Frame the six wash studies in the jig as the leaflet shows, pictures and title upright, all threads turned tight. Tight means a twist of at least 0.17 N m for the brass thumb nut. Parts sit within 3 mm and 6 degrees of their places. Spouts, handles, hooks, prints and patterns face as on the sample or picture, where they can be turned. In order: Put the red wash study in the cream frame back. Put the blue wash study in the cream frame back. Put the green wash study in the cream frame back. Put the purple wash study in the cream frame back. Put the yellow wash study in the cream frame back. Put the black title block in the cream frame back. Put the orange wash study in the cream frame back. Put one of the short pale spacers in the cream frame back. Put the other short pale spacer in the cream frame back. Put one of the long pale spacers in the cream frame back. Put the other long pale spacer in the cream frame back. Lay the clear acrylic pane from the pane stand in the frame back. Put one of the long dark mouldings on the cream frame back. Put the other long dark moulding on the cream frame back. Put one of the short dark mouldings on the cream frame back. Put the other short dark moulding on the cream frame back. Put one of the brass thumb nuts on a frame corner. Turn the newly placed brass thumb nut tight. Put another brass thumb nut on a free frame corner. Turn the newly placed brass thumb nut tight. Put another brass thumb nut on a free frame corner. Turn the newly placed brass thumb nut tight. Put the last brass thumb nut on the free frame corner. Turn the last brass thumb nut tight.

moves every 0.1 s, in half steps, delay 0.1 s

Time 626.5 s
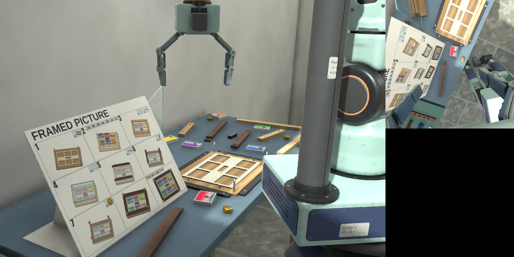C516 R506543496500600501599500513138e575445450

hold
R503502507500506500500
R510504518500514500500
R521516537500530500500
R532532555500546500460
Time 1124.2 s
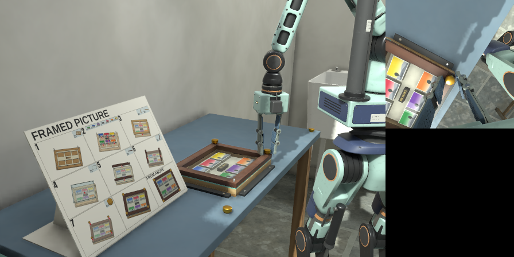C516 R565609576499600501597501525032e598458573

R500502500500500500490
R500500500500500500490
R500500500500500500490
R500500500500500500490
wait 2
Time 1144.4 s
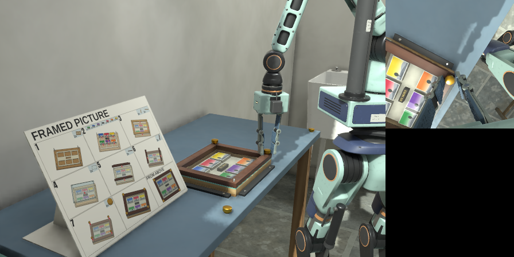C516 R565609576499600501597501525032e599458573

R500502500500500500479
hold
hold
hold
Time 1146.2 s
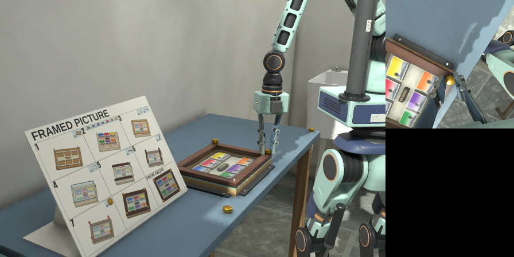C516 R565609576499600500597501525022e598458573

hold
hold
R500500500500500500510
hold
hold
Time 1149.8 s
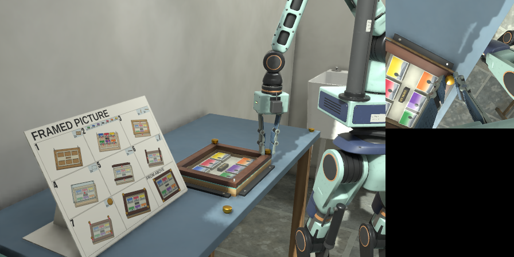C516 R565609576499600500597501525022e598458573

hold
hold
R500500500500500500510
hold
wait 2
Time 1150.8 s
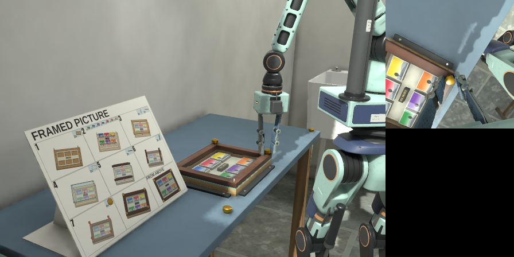C516 R565609576499600501597501525023e598458573

hold
hold
hold
hold
R500500500500500500510
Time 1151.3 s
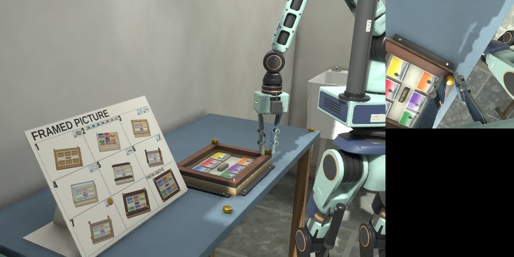C516 R565609576499600501597501525022e598458573

hold
hold
hold
R500502500500500500479
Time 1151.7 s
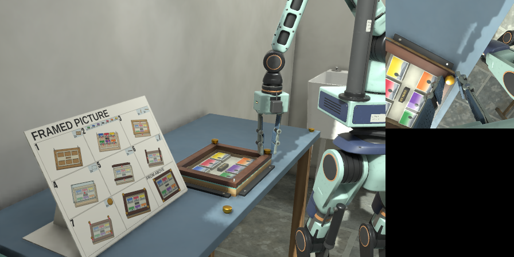C516 R565609576499600501597501525032e599458573

hold
hold
hold
hold
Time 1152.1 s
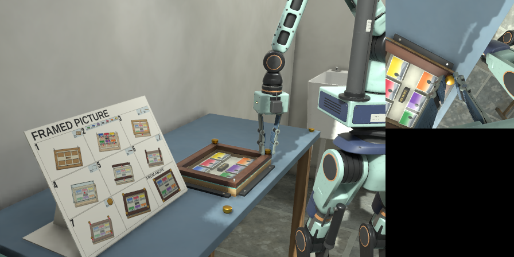C516 R565609576499600501597501525022e598458573

hold
hold
hold
R500500500500500500510
hold
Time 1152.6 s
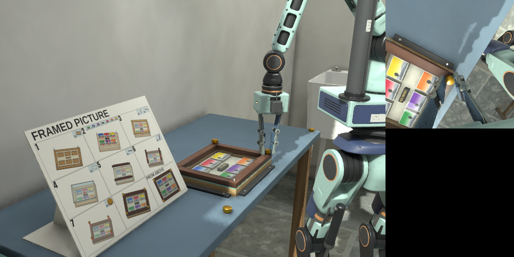C516 R565609576499600501597501525024e599458573

hold
hold
R500502500500500500479
hold
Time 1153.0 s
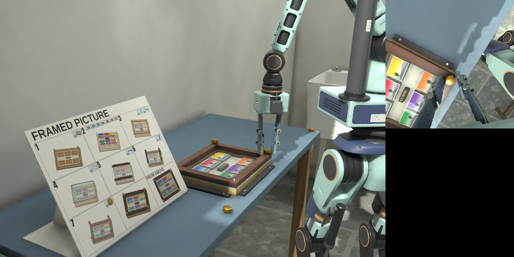C516 R565609576499600500597501525031e599458573

hold
hold
hold
hold
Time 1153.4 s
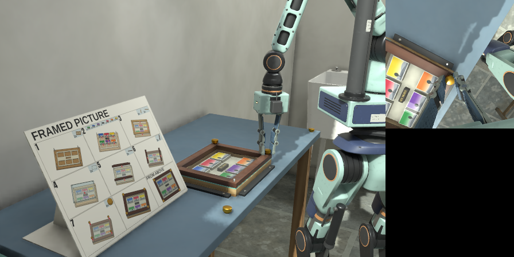C516 R565609576499600501597501525022e598458573

hold
hold
R500500500500500500510
hold
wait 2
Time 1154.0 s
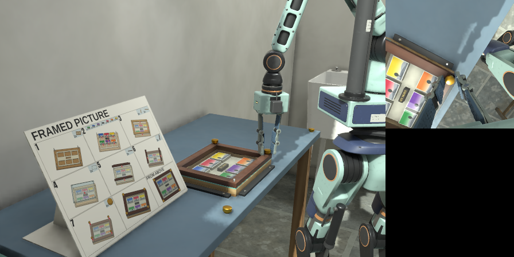C516 R565609576499600501597501525032e599458573

R498502500500500500479
hold
hold
hold
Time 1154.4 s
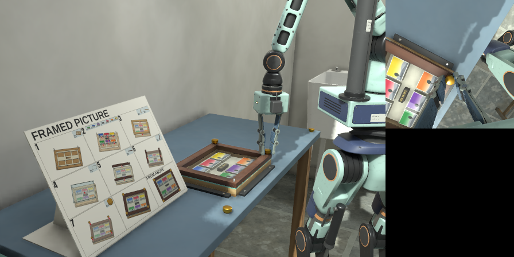C516 R565609576499600501597501525023e598458573

hold
hold
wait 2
R500500500500500500510
hold
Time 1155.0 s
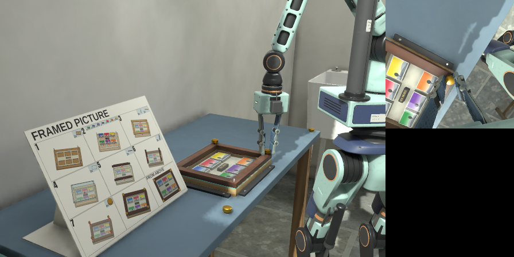C516 R565609576499600501597501525022e598458573

hold
hold
R502502500500500500479
hold
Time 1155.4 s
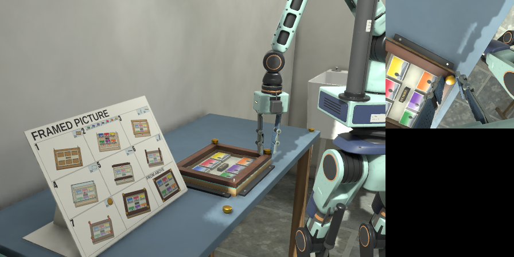C516 R564609576499600500597501525032e599458573

hold
hold
hold
hold
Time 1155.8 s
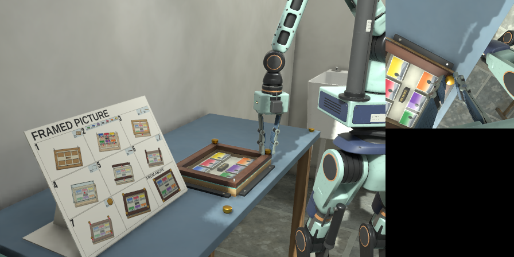C516 R565609576499600500597501524022e599458573

hold
hold
R500500500500500500510
hold
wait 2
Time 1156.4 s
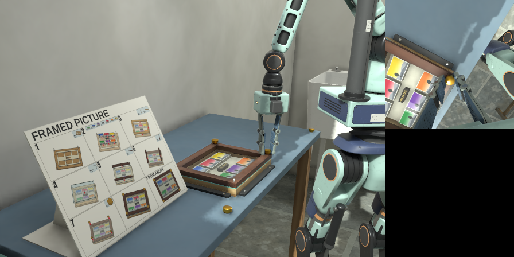C516 R565609576499600500597501524032e599458573

R500502500500500500479
hold
hold
hold
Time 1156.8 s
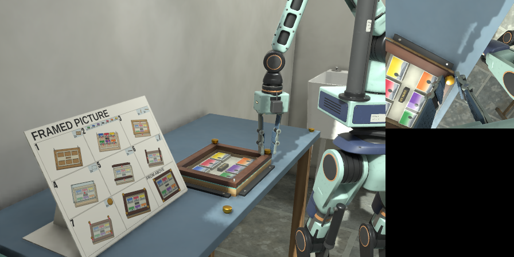C516 R565609576499600500597501524023e598458573

hold
hold
hold
hold
R500500500500500500510
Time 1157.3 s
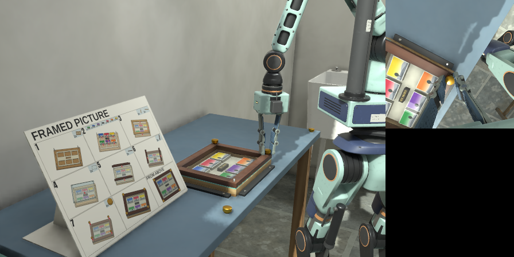C516 R565609576499600500597501525022e598458573

hold
hold
hold
R500502500500500500479
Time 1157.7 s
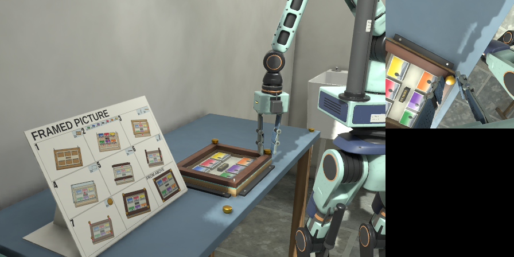C516 R565609576499600500597501525032e599458573

hold
hold
hold
hold
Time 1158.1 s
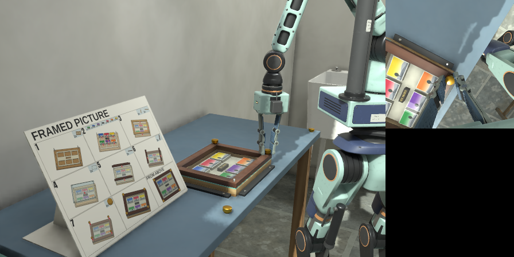C516 R565609576499600500597501525022e598458573

hold
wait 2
R500500500500500500510
hold
hold
